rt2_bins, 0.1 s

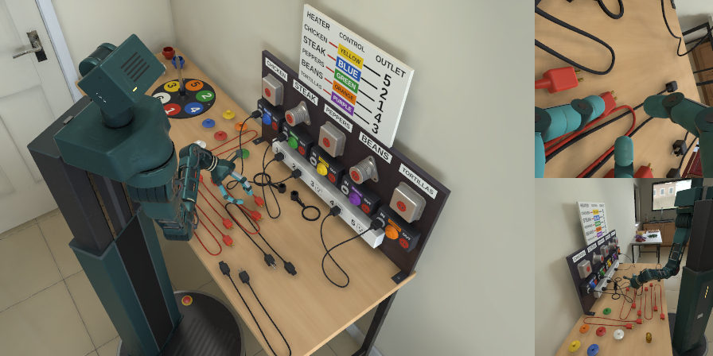R 143 373 88, 83 -16 -53, 10 -90 43, 40, tips 0 -28 153, 25 14 152, -24 14 153. Base. Camera 603 -570 1308, -25 63 -73, 92 38 1

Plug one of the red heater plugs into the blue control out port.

0 136 125 121 128 128 128 185 128 128 128 128 128 128 128 128 128 128 128 128
